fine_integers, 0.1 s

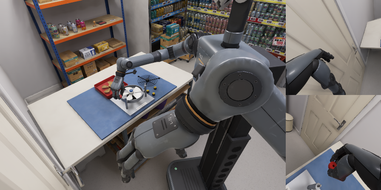R 542 -298 193, 0 -1 -100, 59 80 -1, 22, tips 17 28 123, 25 66 124, 6 68 124, -13 42 57. L 429 416 615, 0 0 -100, -100 0 0, 96, tips 17 13 122, 29 -106 123, 6 -107 125, -18 -107 121. Base. Camera 459 601 946, -6 -76 -65, -99 12 -5
54172,-29849,19326,9824,29827,-137,2209,1707,2830,12335,2522,6573,12432,560,6806,12403,-1348,4203,5685,42906,41627,61537,22213,-22211,4,9600,1688,1270,12194,2906,-10601,12348,560,-10693,12458,-1799,-10700,12100,0,0,0

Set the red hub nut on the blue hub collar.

51737,-34312,20003,3268,31297,-66,746,1807,4214,11942,2478,5983,12300,560,6097,12184,-1328,4137,5701,42925,41615,61542,22216,-22213,-3,9600,1688,1270,12194,2906,-10601,12348,560,-10693,12458,-1799,-10700,12100,0,-1,3
